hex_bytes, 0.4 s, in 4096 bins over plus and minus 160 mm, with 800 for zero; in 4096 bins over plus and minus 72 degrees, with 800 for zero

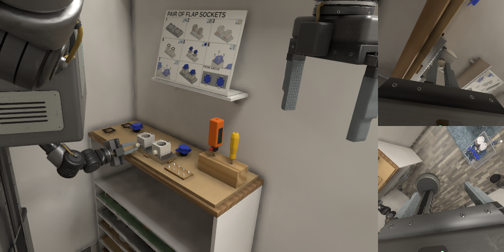R 179 103 340, 0 100 0, 32 0 -95, 110. L -221 515 1079, 70 0 72, -29 -92 28, 17. Base. Camera 570, 2 35 94, 100 -5 0

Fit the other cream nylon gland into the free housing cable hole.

8008008008008008000007F0812866800800800FFF800800800
